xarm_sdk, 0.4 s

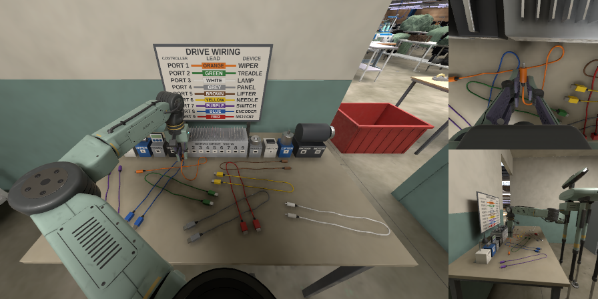R 759 184 79, 2 1 -100, 2 -100 0, 12. Base. Head 0 40. Camera 241 0 546, 77 0 -64, 0 -100 0
arm.set_servo_cartesian([758.5, 183.8, 79.0, -179.7, -1.3, 1.2])
arm.set_gripper_position(88)
base.move(0.0, 0.0, 0.0)
head.move(0.0, 39.9)

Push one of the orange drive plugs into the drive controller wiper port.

arm.set_servo_cartesian([783.2, 182.0, 55.5, -179.8, -1.8, 0.1])
arm.set_gripper_position(0)
base.move(-0.2, 0.0, 0.0)
